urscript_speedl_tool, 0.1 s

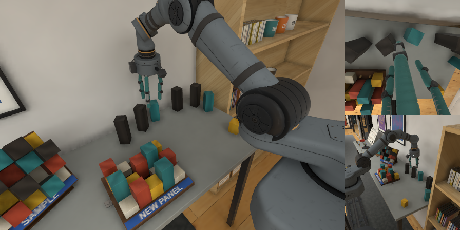R -119 397 698, -6 99 9, 9 -8 99, 72. Base. Camera 557, -3 57 82, 100 5 0

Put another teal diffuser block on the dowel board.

speedl(in_tool([0.015, 0.166, 0.037, 0.00, 0.02, -0.37]), a=5)
rq_move(112)
set_base([0.000, 0.000, 0.00])
